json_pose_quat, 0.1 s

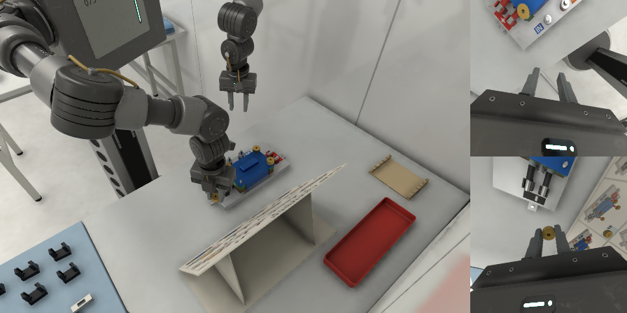R 546 -158 95, 0 0 -100, 97 25 0, 24. L 440 139 173, 0 0 -100, -93 -36 0, 36. Base. Camera 873 -543 797, -38 57 -73, 85 53 -2
{"right": {"position": [0.546, -0.158, 0.095], "rotation": [0.002, -0.610, -0.792, 0.000], "gripper": 0.024}, "left": {"position": [0.440, 0.139, 0.173], "rotation": [0.000, 0.826, -0.564, 0.000], "gripper": 0.036}, "base": [0.000, 0.000, 0.000]}

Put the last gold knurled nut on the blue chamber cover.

{"right": {"position": [0.557, -0.106, 0.106], "rotation": [-0.002, -0.521, -0.854, -0.002], "gripper": 0.000}}
